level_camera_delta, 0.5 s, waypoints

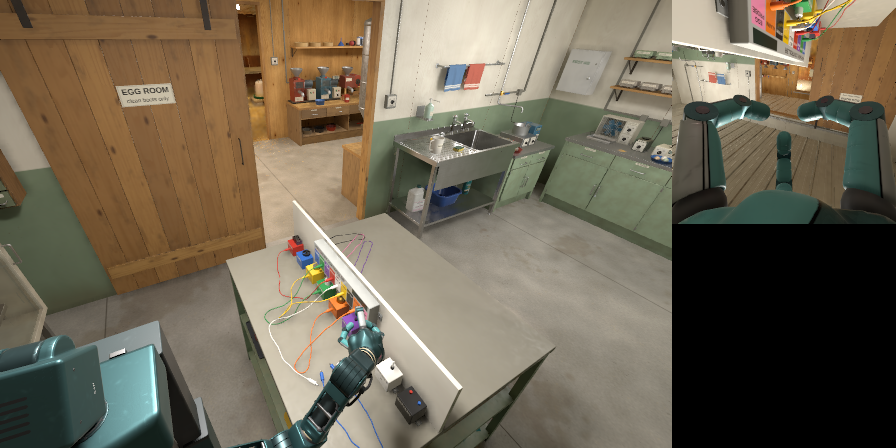R 88 748 606, -11 22 97, -91 -42 -1, 35, tips 0 -26 137, 22 13 136, -23 13 136. Base. Camera 1943, 2 56 83, 100 -3 0

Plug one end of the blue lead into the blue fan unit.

R471587513455463466501t500500500i500501500m500500500 B500500500
